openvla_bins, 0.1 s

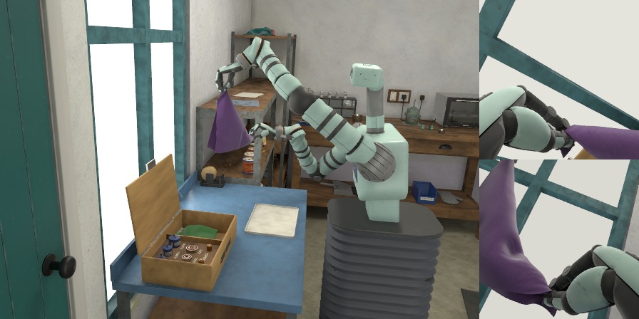R 46 -95 1799, -81 57 -14, -57 -82 3, 0, tips 13 34 105, 18 42 105, 5 36 104. L -66 -260 1565, -25 96 14, 96 27 -9, 0, tips 12 -35 105, 19 -41 105, 2 -37 105. Base. Camera 758, 3 -96 -28

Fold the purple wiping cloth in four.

128 128 128 128 128 128 0 128 128 128 128 128 128 128 128 128 128 128 128 128 128 128 0 128 128 128 128 128 128 128 128 128 128 128 128
